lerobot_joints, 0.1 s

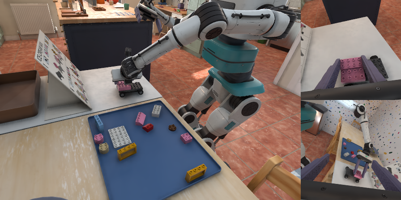R joints 28 53 -4 98 -54 90 -83, 426 -212 1033, 2 95 -31, 91 11 40, 128. L joints 96 12 -145 57 -159 -43 74, 605 6 801, 10 -76 -64, -99 -13 0, 62. Torso joints 304. Camera 642 804 1233, -19 -80 -57, -98 20 5
{"right_j1.pos": 28.3, "right_j2.pos": 52.8, "right_j3.pos": -3.5, "right_j4.pos": 98.5, "right_j5.pos": -54.0, "right_j6.pos": 89.5, "right_j7.pos": -82.8, "right_grip.pos": 100, "left_j1.pos": 95.8, "left_j2.pos": 12.5, "left_j3.pos": -145.3, "left_j4.pos": 57.1, "left_j5.pos": -159.0, "left_j6.pos": -42.8, "left_j7.pos": 73.7, "left_grip.pos": 49, "t1.pos": 304.5}

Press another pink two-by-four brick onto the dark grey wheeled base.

{"right_j1.pos": 28.3, "right_j2.pos": 52.8, "right_j3.pos": -3.5, "right_j4.pos": 98.5, "right_j5.pos": -54.0, "right_j6.pos": 89.5, "right_j7.pos": -82.8, "right_grip.pos": 100, "left_j1.pos": 95.2, "left_j2.pos": 12.1, "left_j3.pos": -145.5, "left_j4.pos": 55.8, "left_j5.pos": -158.9, "left_j6.pos": -43.9, "left_j7.pos": 74.3, "left_grip.pos": 41, "t1.pos": 304.5}
